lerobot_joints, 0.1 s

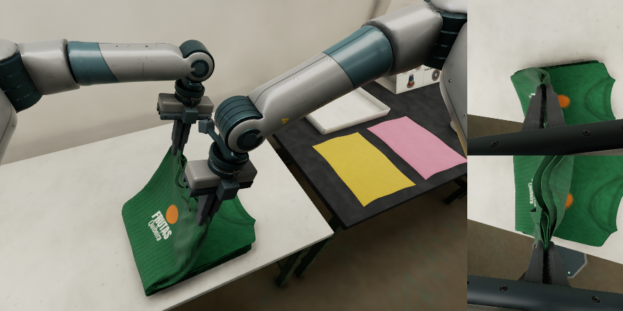R joints 105 15 -110 127 -86 49 -95, 375 68 257, -14 30 -94, 39 -86 -33, 7. L joints 93 24 -99 95 94 -102 -85, 586 163 256, -14 30 -94, 39 -86 -33, 6. Torso joints 813. Base. Head 0 48. Camera 135 1 736, 67 0 -75, 0 -100 0
{"right_j1.pos": 104.6, "right_j2.pos": 14.6, "right_j3.pos": -109.9, "right_j4.pos": 127.3, "right_j5.pos": -86.3, "right_j6.pos": 49.4, "right_j7.pos": -95.4, "right_grip.pos": 6, "left_j1.pos": 93.4, "left_j2.pos": 24.3, "left_j3.pos": -99.0, "left_j4.pos": 94.9, "left_j5.pos": 94.0, "left_j6.pos": -101.6, "left_j7.pos": -85.3, "left_grip.pos": 4, "t1.pos": 812.6, "forward.pos": 0.0, "left.pos": 0.0, "turn_left.pos": 0.0, "pan.pos": 0.0, "tilt.pos": 48.0}

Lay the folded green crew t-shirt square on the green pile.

{"right_j1.pos": 102.1, "right_j2.pos": 18.4, "right_j3.pos": -111.2, "right_j4.pos": 127.4, "right_j5.pos": -87.7, "right_j6.pos": 47.4, "right_j7.pos": -99.2, "right_grip.pos": 5, "left_j1.pos": 93.1, "left_j2.pos": 20.2, "left_j3.pos": -101.4, "left_j4.pos": 90.4, "left_j5.pos": 94.1, "left_j6.pos": -101.8, "left_j7.pos": -86.4, "left_grip.pos": 0, "t1.pos": 813.7, "forward.pos": 0.1, "left.pos": -0.2, "turn_left.pos": 0.0, "pan.pos": 0.0, "tilt.pos": 48.0}
